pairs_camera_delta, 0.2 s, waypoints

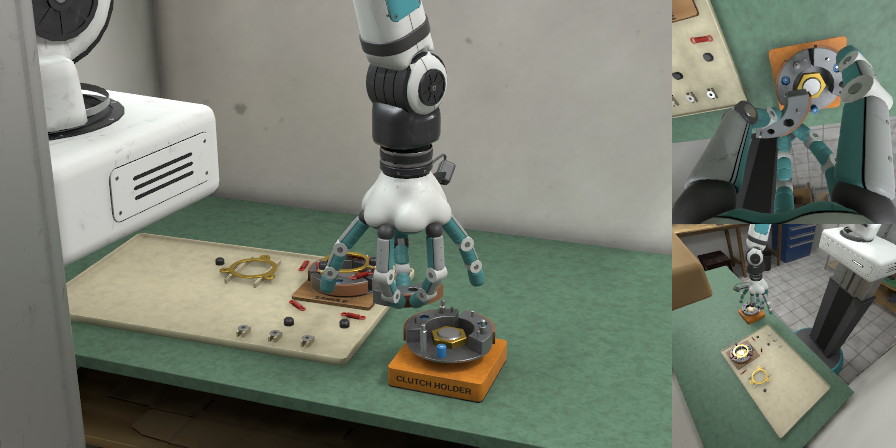R 82 78 1314, 2 93 37, 7 36 -93, 21, tips 0 -18 146, 89 -29 145, 11 15 146, -11 15 146, -89 -29 145. Base. Camera 667, -2 -93 -37

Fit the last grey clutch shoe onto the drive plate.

position x=+16 y=+5 z=-15 rotation rx=-0.1 ry=+15.9 rz=+6.1 grip=-15 thumb thumb_x=+0 thumb_y=+18 thumb_z=-11 index index_x=+1 index_y=+0 index_z=+0 middle middle_x=-6 middle_y=-17 middle_z=-10 ring ring_x=+4 ring_y=-15 ring_z=-8 little little_x=-1 little_y=+0 little_z=+0
